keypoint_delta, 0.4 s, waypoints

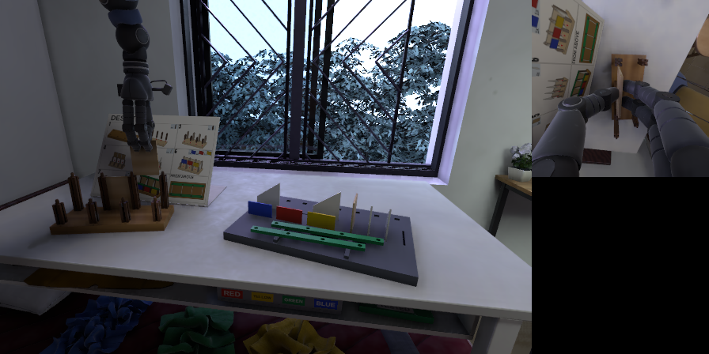R -331 152 752, 0 100 -7, 6 -7 -100, 0, tips 0 -13 176, 15 10 178, -15 10 178. Base. Camera 367, 0 31 95, 100 -1 0

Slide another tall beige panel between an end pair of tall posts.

R501506500499499496499500505t500504498i500496498m500497499 B500500500
